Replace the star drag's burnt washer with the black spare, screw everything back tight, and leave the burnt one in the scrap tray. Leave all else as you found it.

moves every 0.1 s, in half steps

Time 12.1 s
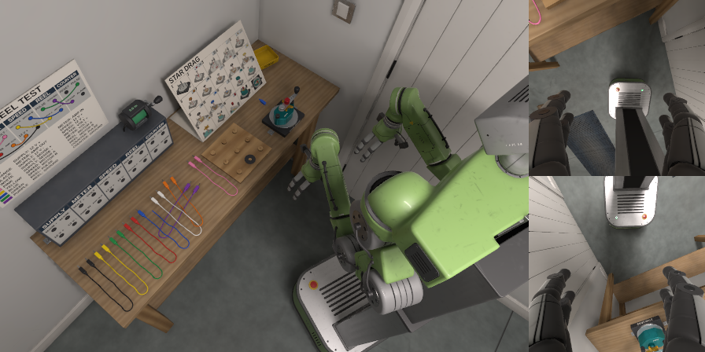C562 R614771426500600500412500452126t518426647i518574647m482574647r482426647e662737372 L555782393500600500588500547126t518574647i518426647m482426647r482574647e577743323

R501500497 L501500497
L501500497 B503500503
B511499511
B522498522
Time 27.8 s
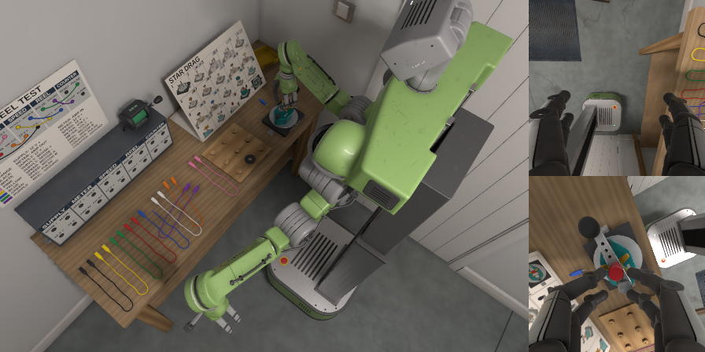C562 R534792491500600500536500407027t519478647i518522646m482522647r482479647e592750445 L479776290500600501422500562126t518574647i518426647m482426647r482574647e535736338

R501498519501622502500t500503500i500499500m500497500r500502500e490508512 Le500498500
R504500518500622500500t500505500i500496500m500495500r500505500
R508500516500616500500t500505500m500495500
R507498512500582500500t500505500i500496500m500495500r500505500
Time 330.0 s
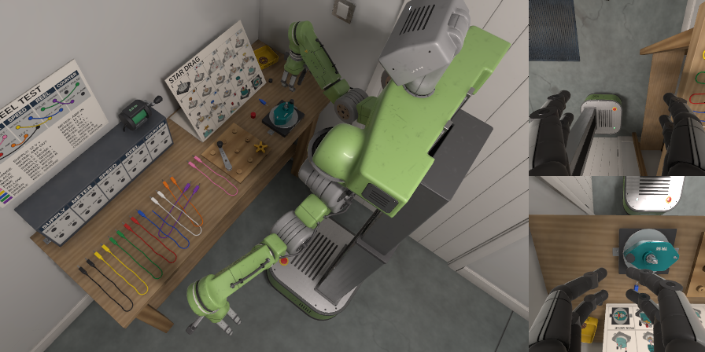C562 R543788512500600500434500425025t518479647i518521647m482521647r482479647e589752457 L479786290500600501422500562126t518574647i518426647m482426647r482574647e534749338

R471520566500598500500
R475522560501598502500
R477522558503600501500
R478524555503600501500
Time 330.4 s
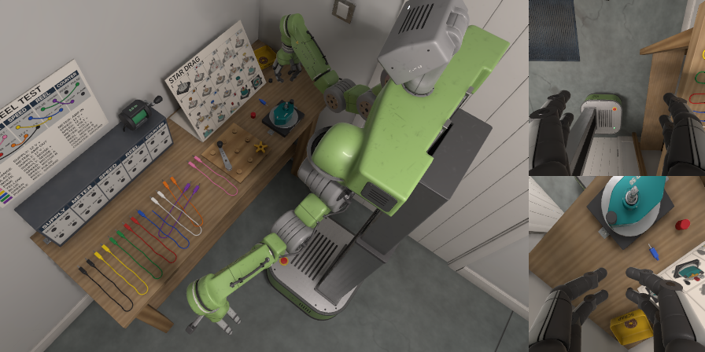C562 R538793524500600499402500478025t518479647i518521647m482521647r482479647e582753468 L479786290500600501422500562126t518574647i518426647m482426647r482574647e534749338

R475528554503600501500
R476536556503598501500
R476540556503596501500
R476542551501588502500
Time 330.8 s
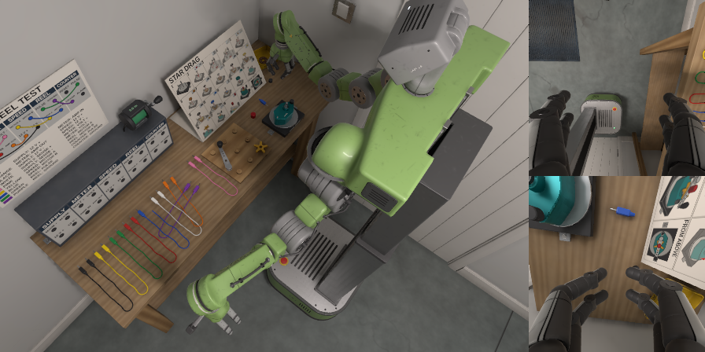C562 R531800537501600499416501555025t518479647i518521647m482521647r482479647e576749477 L479786290500600501422500562126t518574647i518426647m482426647r482574647e534749338

R480544544503576503500
R487544533503560503500
R491544521503544503500e490472519
R495538510503526501500
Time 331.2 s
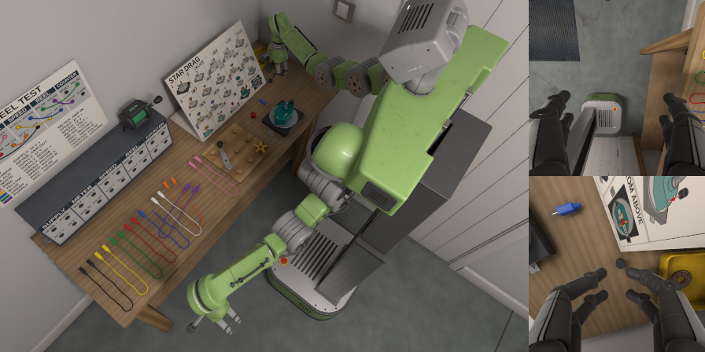C562 R528810545500600499449501586025t518479647i518521647m482521647r482479647e573741483 L479786290500600501422500562126t518574647i518426647m482426647r482574647e534749338

R499530503503512501500
R500518500
R502506499501502502500
hold
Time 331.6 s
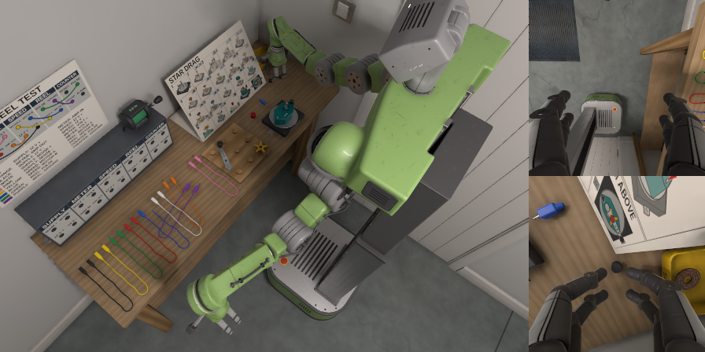C562 R527814546500600499454501589025t518479647i518521647m482521647r482479647e572740484 L479786290500600501422500562126t518574647i518426647m482426647r482574647e534748338

R501500497501500502500
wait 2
R502498499
hold
R504506499
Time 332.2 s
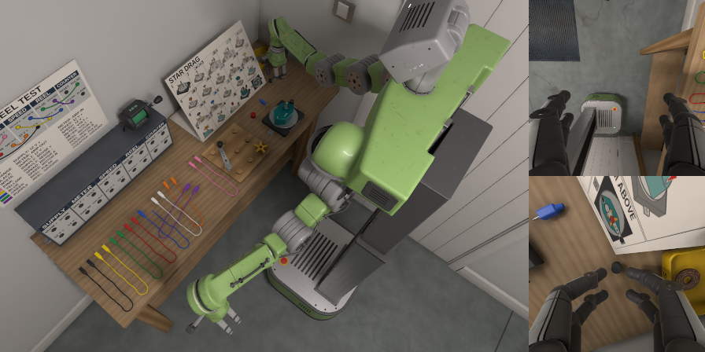C562 R527814546499600500454500589025t518479647i518521647m482521647r482479647e572740484 L479786290500600501422500562126t518574647i518426647m482426647r482574647e534748338

R504520499
R504526499
R502524499
R502518499
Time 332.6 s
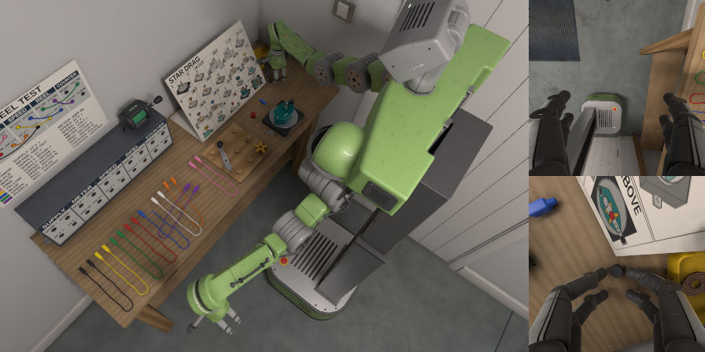C562 R528819545500600499454500589025t518479647i518521647m482521647r482479647e572739485 L479786290500600501422500562126t518574647i518426647m482426647r482574647e534748338

R502506499
hold
hold
hold
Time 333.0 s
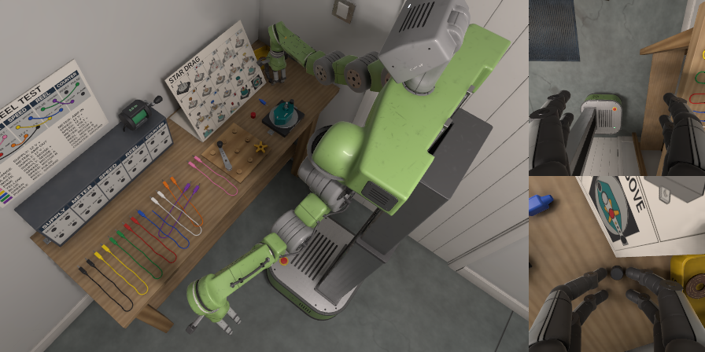C562 R528820545500600500454500589025t518479647i518521647m482521647r482479647e572739485 L479786290500600501422500562126t518574647i518426647m482426647r482574647e534748338

Rt500506500i500495500m500494500r500505500
hold
Rt500506500i500495500m500494500r500506500
Rt500506500i500495500m500494500r500506500
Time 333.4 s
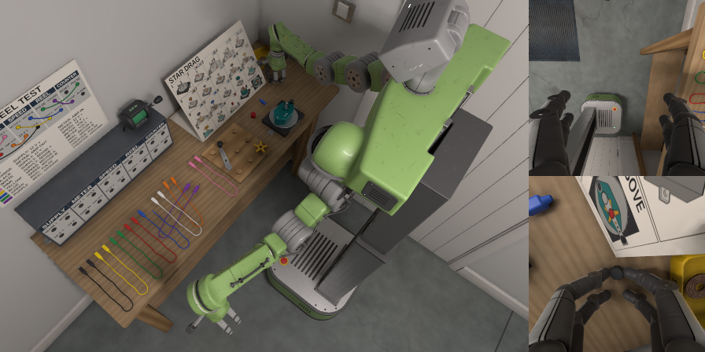C562 R528820546500600500454500589016t518485647i518517647m482515647r482484647e572739485 L479786290500600501422500562126t518574647i518426647m482426647r482574647e534748338

Rt500501500i500499500r500506500
Rt500503498i500495498m500495498r500504498
Rt500507496i500488495m500490495r500509496
Rt500512494i500482492m500486492r500513493
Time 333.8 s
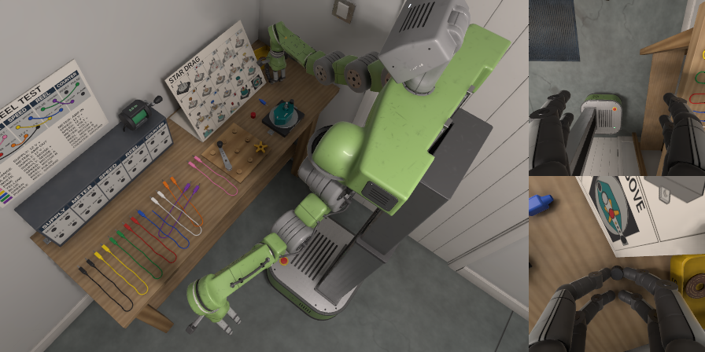C562 R528820546500600500454500589013t518486646i518515646m482507644r482492644e572739485 L479786290500600501422500562126t518574647i518426647m482426647r482574647e534748338

R502490499t500512495m500488494
R502478499
R502462495500488500500
R504448488500468500500
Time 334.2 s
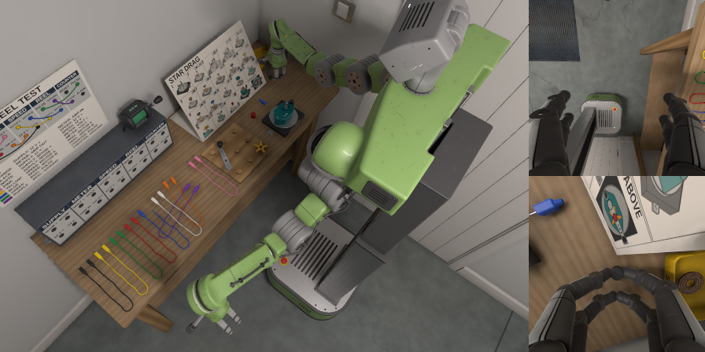C562 R528814545499600500449500586012t518487646i518515646m482505643r482493643e572740483 L479786290500600501422500562126t518574647i518426647m482426647r482574647e534748338

R504442477500442500500
R505442466500416500500
R506450457499400498500
R507458455499396498500
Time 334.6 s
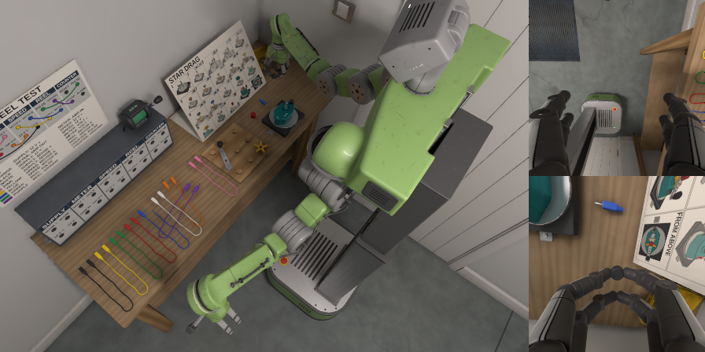C562 R528803538499600500409499541012t518487646i518515646m482505643r482493643e575747477 L479786290500600501422500562126t518574647i518426647m482426647r482574647e534748338

R507466455499396498500
R505472456499394498500
R505476456499394498500
R506478457497394499500
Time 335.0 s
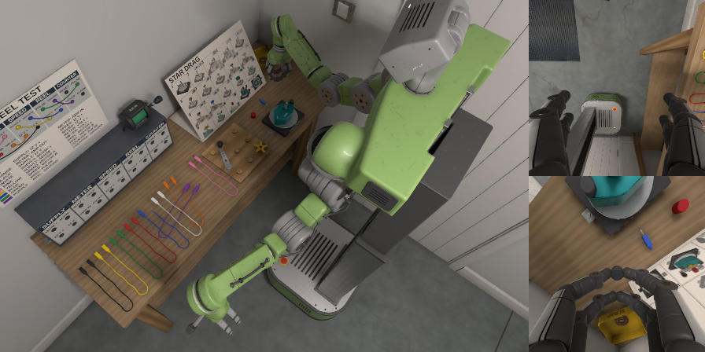C562 R529797529499600501406499467012t518487646i518515646m482505643r482493643e577751471 L479786290500600501422500562126t518574647i518426647m482426647r482574647e534748338

R506480457497394499500
R506482457499394498500
R506482457500396500500
R506484459500396500500
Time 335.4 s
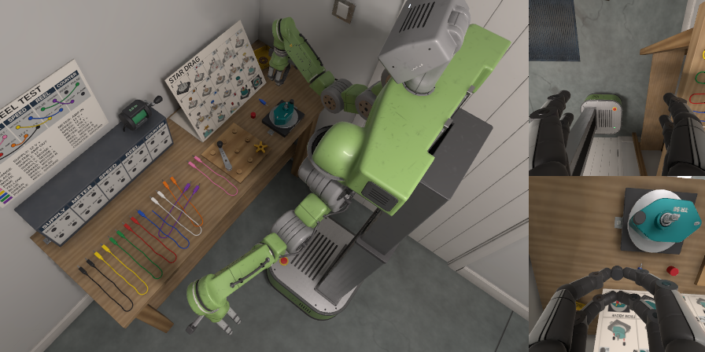C562 R530794521499600500446500416012t518487646i518515646m482505643r482493643e579753466 L479786290500600501422500562126t518574647i518426647m482426647r482574647e534748338

R506486459500396500500
R506486459499396498500
R504488458499396498500
R504490458500396500500
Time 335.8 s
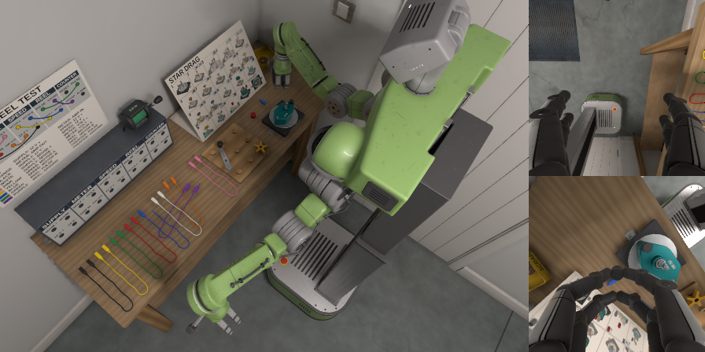C562 R530791511499600500528500404012t518487646i518515646m482505643r482493643e582752460 L479786290500600501422500562126t518574647i518426647m482426647r482574647e534748338

R506490457500396500500
R507490457500394500500
R507492457500394500500
R507492455500396500500
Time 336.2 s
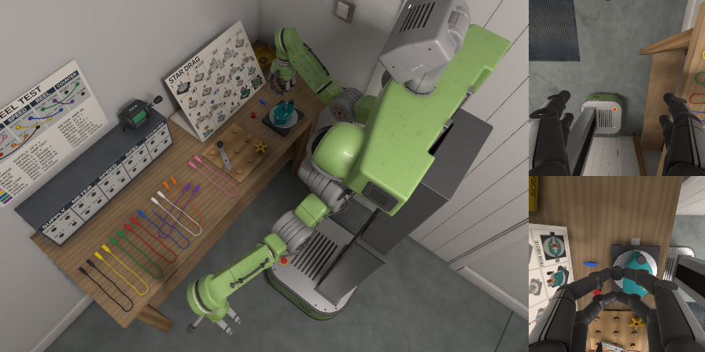C562 R531789502499600500587501450012t518487646i518515646m482505643r482493643e586750453 L479786290500600501422500562126t518574647i518426647m482426647r482574647e534748338

R506494453500396500500
R506496453499396498500
R505500451499396498500
R507502449500396500500
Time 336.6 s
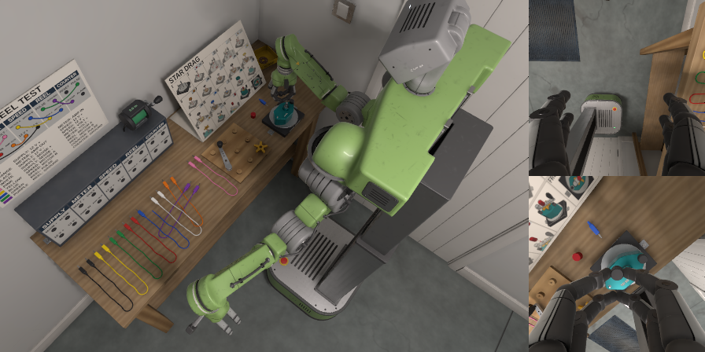C562 R532789492500600500597500524012t518487646i518515646m482505643r482493643e590747447 L479786290500600501422500562126t518574647i518426647m482426647r482574647e534748338

R507508444500398500500
R508516442498398501500
R507526450498408501500
R506538466500424500500
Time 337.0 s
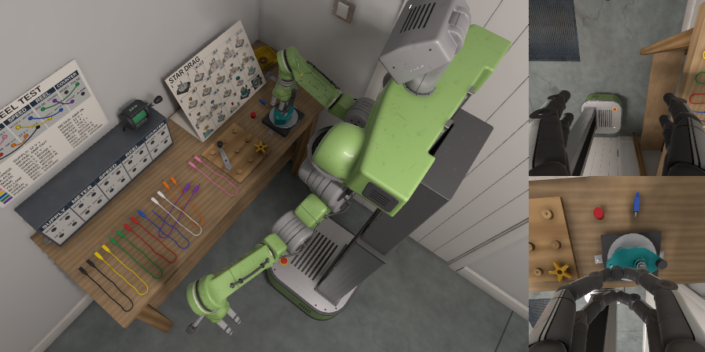C562 R533793481500600500559500581012t518487646i518515646m482505643r482493643e596747440 L479786290500600501422500562126t518574647i518426647m482426647r482574647e534748338

R503542480500450500500
R504538492498476501500
R502524499
hold
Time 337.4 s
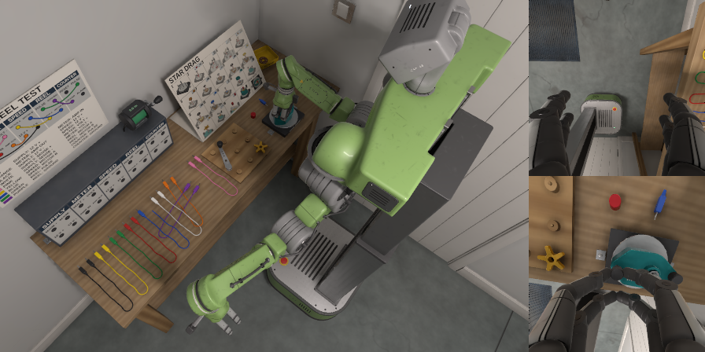C562 R533799479500600499544501590012t518487646i518515646m482505643r482493643e597749438 L479786290500600501422500562126t518574647i518426647m482426647r482574647e534748338

hold
hold
R502510499
R502520499
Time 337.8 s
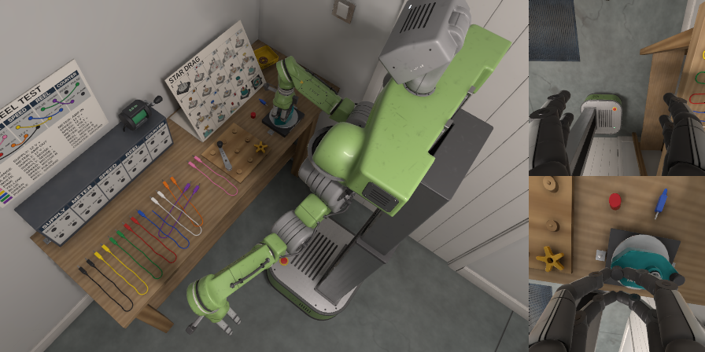C562 R533800479500600499545501589012t518487646i518515646m482505643r482493643e598750438 L479786290500600501422500562126t518574647i518426647m482426647r482574647e534748338

R502516499
hold
hold
hold
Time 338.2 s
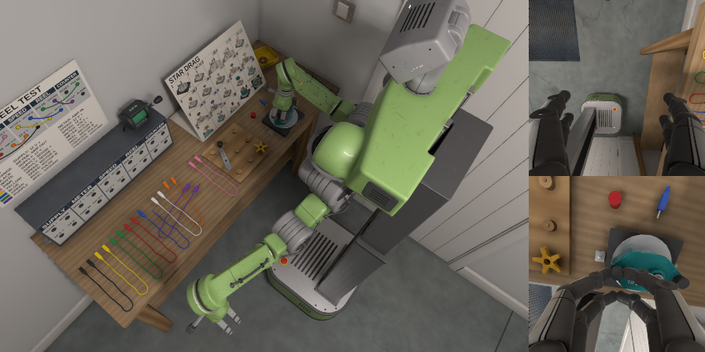C562 R533803479500600499545501589012t518487646i518515646m482505643r482493643e598750438 L479786290500600501422500562126t518574647i518426647m482426647r482574647e534748338

R502500499500506500500t500515494i500477489m500486493r500514493
R501502497500520500500t500516493i500475488m500485492r500515492
R495502493500558500500
R490500491500596500500
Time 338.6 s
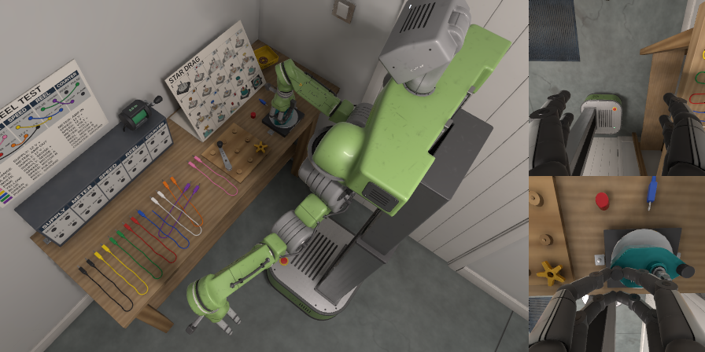C562 R533803478500600499569500573012t518487646i518515646m482505643r482494643e597751438 L479786290500600501422500562126t518574647i518426647m482426647r482574647e534748338

R488498490500616500500
R486498492500622500500
R484500497500622500500
R484500502500622500500
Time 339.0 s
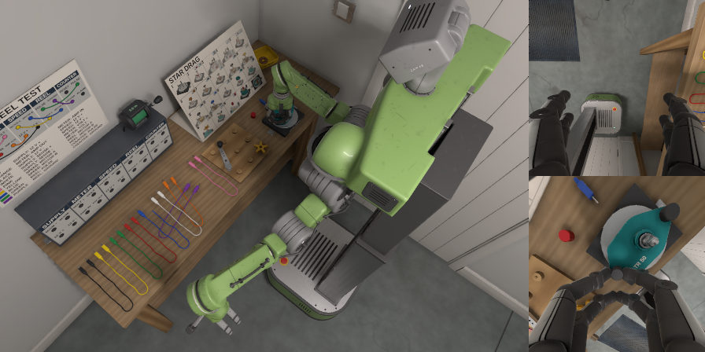C562 R529803477500600500600500505012t518487646i518515646m482505643r482494643e595755439 L479786290500600501422500562126t518574647i518426647m482426647r482574647e534748338

R485498506500622500500
R486498509498622501500
R490500512498620501500
R492500514500622500500
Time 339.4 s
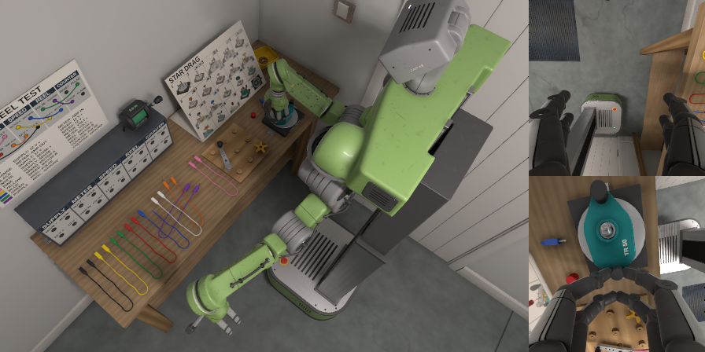C562 R526803479499600499558500419011t518487646i518515646m482505643r482494643e591757441 L479786290500600501422500562126t518574647i518426647m482426647r482574647e534748338

R495498517500622500500
R500498517500622500500
R504500518500622500500
R508500516500622500500
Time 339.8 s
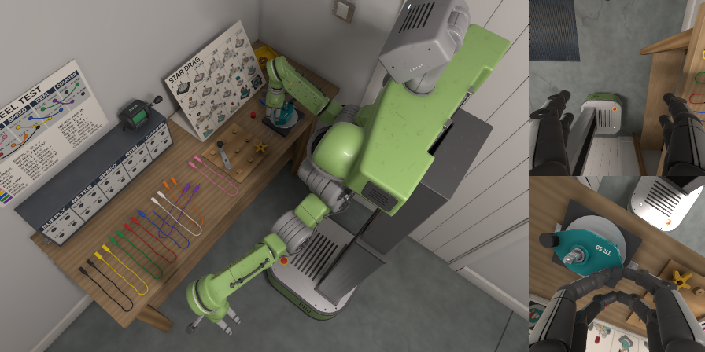C562 R525803483499600500474500404011t518487646i518514646m482505643r482494643e589760443 L479786290500600501422500562126t518574647i518426647m482426647r482574647e534748338

R512498515498620501500
R513498512498612501500
R511496507500572500500
R505492502500528500500
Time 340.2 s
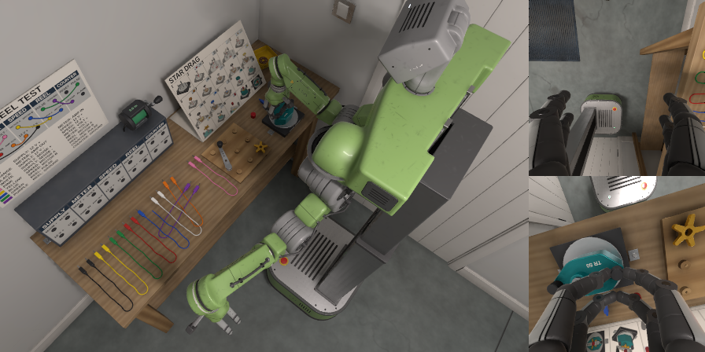C562 R527803485499600500421499439012t518487646i518515646m482505643r482494643e589762444 L479786290500600501422500562126t518574647i518426647m482426647r482574647e534748338

hold
R502492499
R504492499500500500500
R502494499
R502494499
Rt500513495i500481492m500489495r500512495
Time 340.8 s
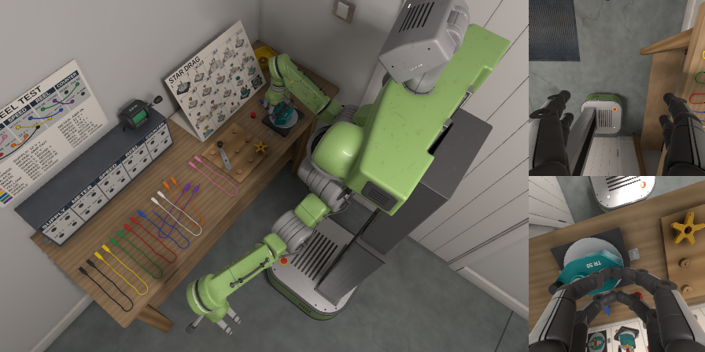C562 R527803485499600500420500439012t518487646i518515646m482505643r482494643e589762444 L479786290500600501422500562126t518574647i518426647m482426647r482574647e534748338

R502498499498506501500t500504498i500494497m500496498r500504498
R502500499498510501500t500499500i500501500m500501500r500499500
R502500499500502500500i500502500m500501500r500499500
R501500497499486498500t500499500i500502500m500502500r500498500
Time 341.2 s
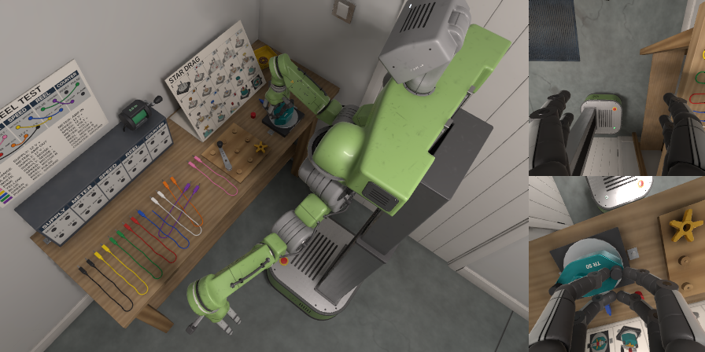C562 R527803485499600500419499441016t518484647i518516646m482506643r482492644e589762444 L479786290500600501422500562126t518574647i518426647m482426647r482574647e534748338

R497502492499444498500t500499500i500503500m500502500r500498500
R493502488500402500500t500497499i500504500m500503500r500497500
R494500485501382502500t500497499i500502500
R496498482501380502500m500504500r500497500
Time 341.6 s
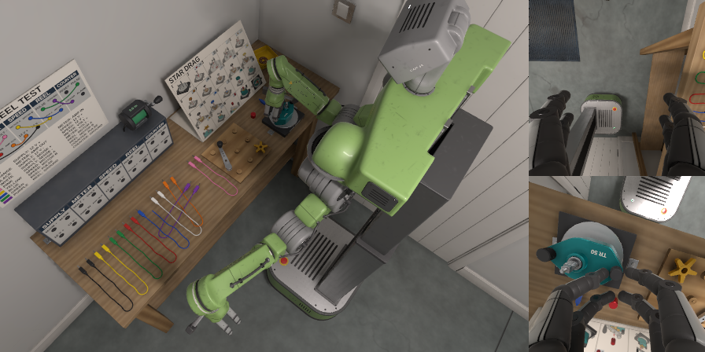C562 R525803482500600500475499403022t518481646i518519646m482509643r482489644e589760444 L479786290500600501422500562126t518574647i518426647m482426647r482574647e534748338

R502498482500378500500t500499500m500507502r500495502
R506500481500378500500m500508502r500494502
R509500484501378502500m500507502r500494502
R512498485501378502500m500505501
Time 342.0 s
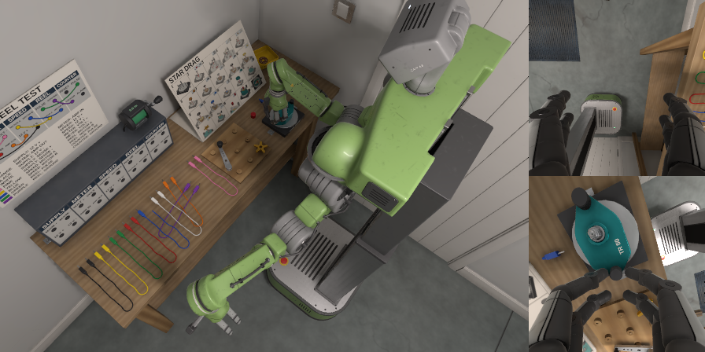C562 R526803479499600499560500420023t518481646i518519646m482517645r482483646e591758442 L479786290500600501422500562126t518574647i518426647m482426647r482574647e534748338

R515498488501380502500m500503501r500497501
R518500491500380500500m500502501
R521500494502378499500
R521498499501378502500
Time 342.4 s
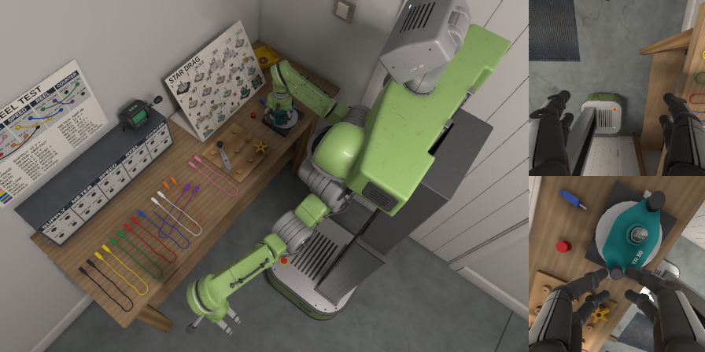C562 R529803477500600500600500496023t518481646i518519646m482519646r482481646e594756439 L479786290500600501422500562126t518574647i518426647m482426647r482574647e534748338

R520498503501378502500
R519500506500378500500t500502500i500498500m500498500r500502500
R518500508502378499500t500504500i500496500m500496500r500504500
R515500512500386500500i500496500m500496500r500505500
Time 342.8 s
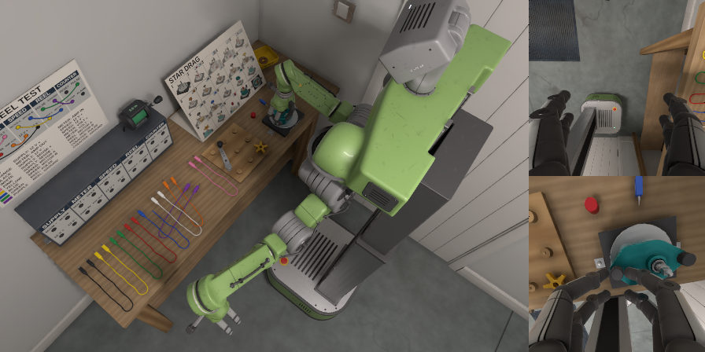C562 R532803478500600500574500567019t518482646i518518646m482518646r482483646e597752438 L479786290500600501422500562126t518574647i518426647m482426647r482574647e534748338

R510498509500422500500t500504500i500496500m500496500r500505500
R506498504500464500500t500504500i500501500m500496500r500505500
R503498501501494502500t500499500i500501500m500496500
R501500497501516502500t500503499i500494498m500496499r500504499
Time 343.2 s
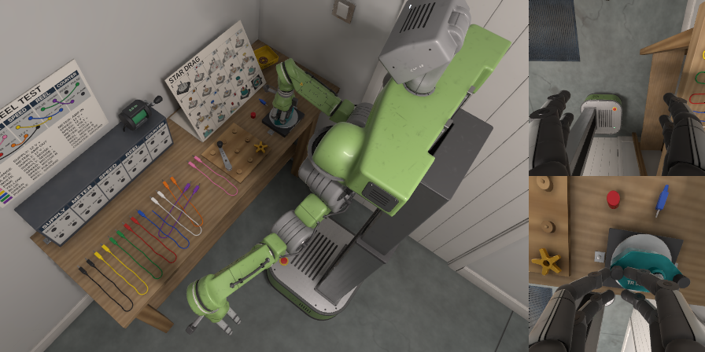C562 R533803479499600500548500588017t518484647i518517647m482513646r482489646e598751438 L479786290500600501422500562126t518574647i518426647m482426647r482574647e534748338

R497500492500556500500t500509496i500484494m500488495r500512494
R492500490500596500500t500516493i500476489m500480490r500520489
R488498490498618501500t500516493i500476489m500481490r500519490
R485498493498622501500t500517493i500475489
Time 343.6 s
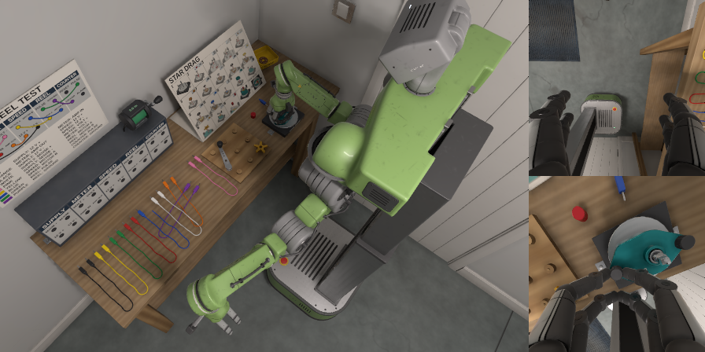C562 R531803477499600500593501537012t518486646i518514646m482506643r482495643e597754438 L479786290500600501422500562126t518574647i518426647m482426647r482574647e534748338

R483498495500622500500i500476489
R485498499500622500500
R485498506500622500500
R486498509498622501500
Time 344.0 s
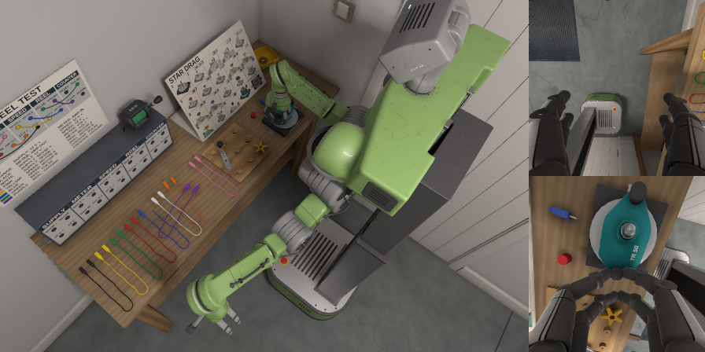C562 R528803477500600500592500462012t518486646i518514646m482506643r482496643e593757440 L479786290500600501422500562126t518574647i518426647m482426647r482574647e534748338

R489498510498622501500
R492500514500622500500
R495500517500622500500
R498500518500622500500
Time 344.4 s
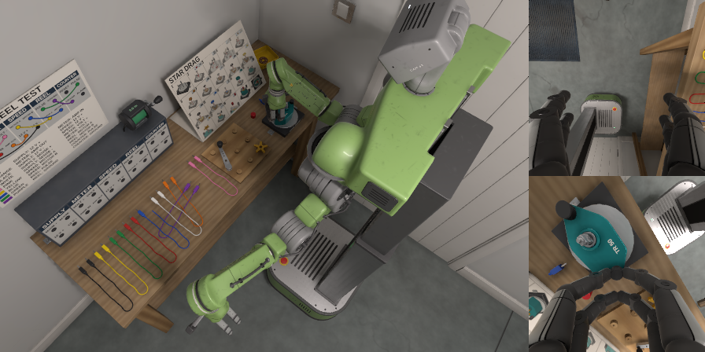C562 R525803481499600500518500402012t518486646i518514646m482506643r482496643e590759442 L479786290500600501422500562126t518574647i518426647m482426647r482574647e534748338

R503498518498622501500
R506498517498622501500
R512500515500622500500
R514500514499614498500t500513494i500482492m500488494r500512494
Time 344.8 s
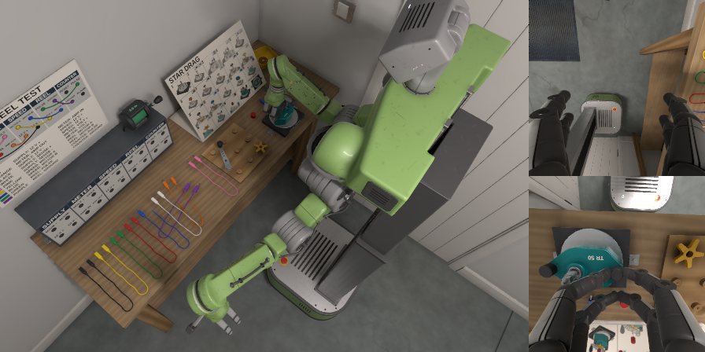C562 R526803484499600500443500418012t518486646i518514646m482506643r482496643e589761444 L479786290500600501422500562126t518574647i518426647m482426647r482574647e534748338

R512498508500578500500t500504498i500494498m500496498r500504498
R508498504500536500500t500499500i500501500m500501500r500499500
R502500499500506500500t500499500i500501500m500501500r500499500
R499500498500486500500t500498500i500501500m500502500r500498500
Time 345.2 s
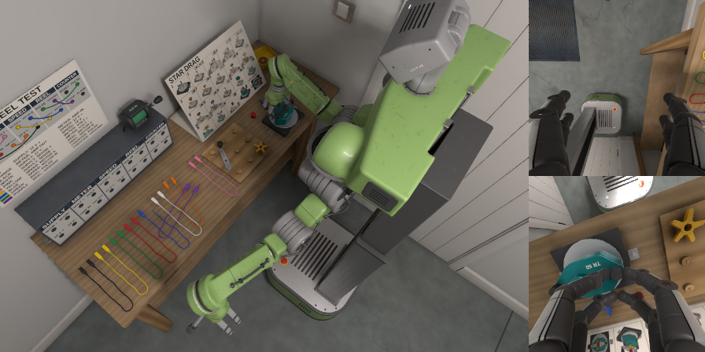C562 R527803485500600500419500441016t518484647i518516646m482508644r482494643e589762444 L479786290500600501422500562126t518574647i518426647m482426647r482574647e534748338

R497500492500444500500t500498500i500502500m500502500r500498500
R493498488500402500500t500496500i500504500m500503500r500497500
R493498486500382500500t500497500r500497500
R496498482500378500500t500499500i500501500m500506502r500493502
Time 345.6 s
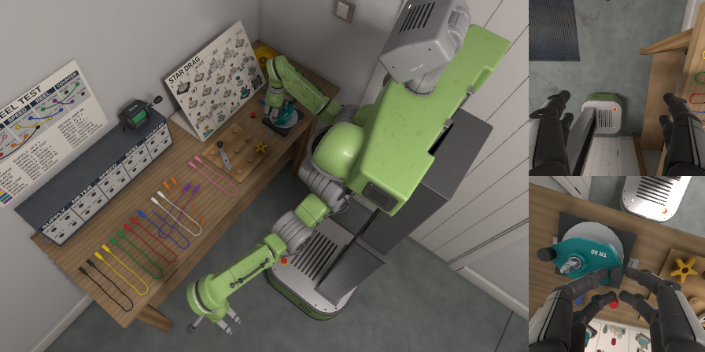C562 R525803483500600500465500407022t518481647i518519647m482511644r482491643e588760444 L479786290500600501422500562126t518574647i518426647m482426647r482574647e534748338

R502500482501378502500m500507502r500492502
R506500483501378502500t501500500i500501500m500507502r500492503
R508498482500378500500i500501500r500494502
R511498483500378500500m500503501
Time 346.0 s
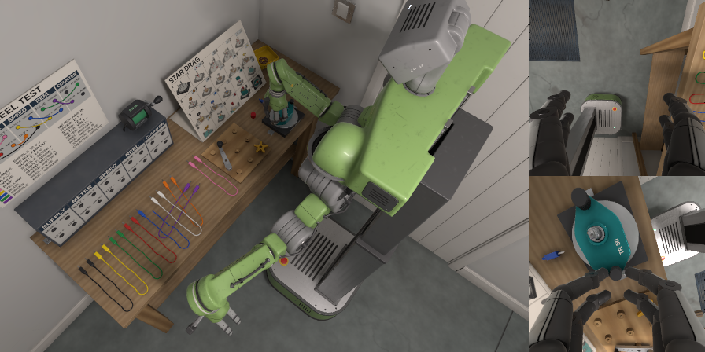C562 R526803479500600500560500420023t519481647i518520647m482518646r482482646e591758442 L479786290500600501422500562126t518574647i518426647m482426647r482574647e534748338

R515498488501378502500
R518500491501378502500
R521500494500380500500r500499500
R521500499500380500500
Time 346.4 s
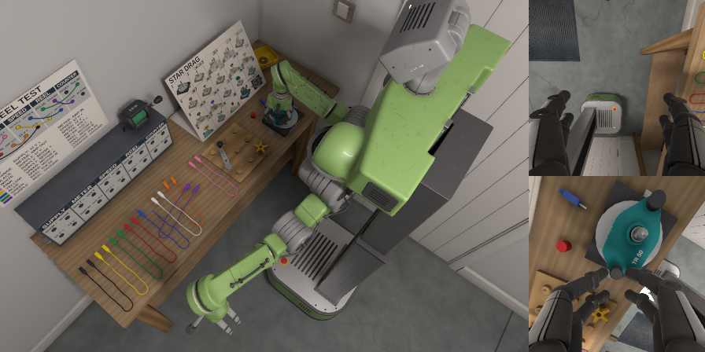C562 R529803477500600500600500495023t519480647i518520647m482519646r482481647e594756439 L479786290500600501422500562126t518574647i518426647m482426647r482574647e534748338

R520498503500378500500
R519498506501378502500t500503500i500497500m500497500r500503500
R519500510501378502500t500505500i500495500m500495500r500505500
R517500511500386500500t500505500
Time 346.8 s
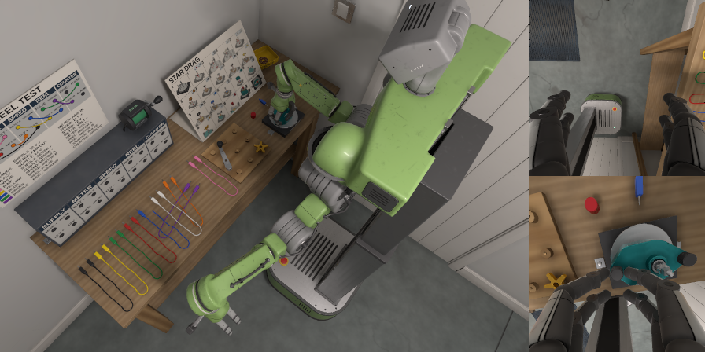C562 R533803478499600499567501574017t519484647i518517647m482516647r482484647e597753438 L479786290500600501422500562126t518574647i518426647m482426647r482574647e534748338

R512500508502422499500t500505500i500495500m500495500r500505500e506480498
R506500504500462500500t500501500i500499500m500499500r500501500
R503498501500488500500t500507497i500490496m500491496r500509496
Rt500513494i500480491m500483492r500517492
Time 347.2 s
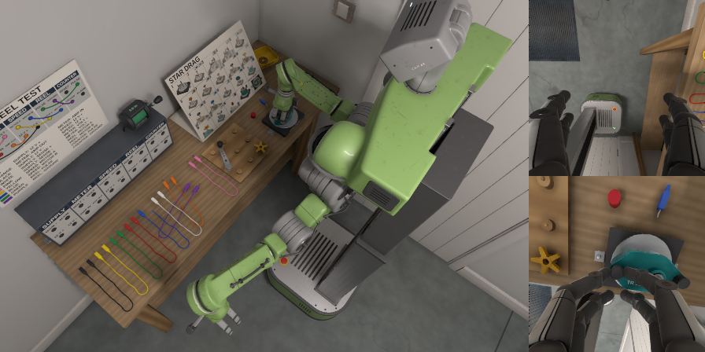C562 R534803479500600499545501589014t519485647i518516647m482512646r482487646e598750438 L479786290500600501421500562126t518574647i518426647m482426647r482574647e534748338

Rt500517492i500475488m500478489r500522489
Rm500485492r500516492
Rt500517492i500475488m500485492r500515492
R502498499501506502500
R499498498501518502500
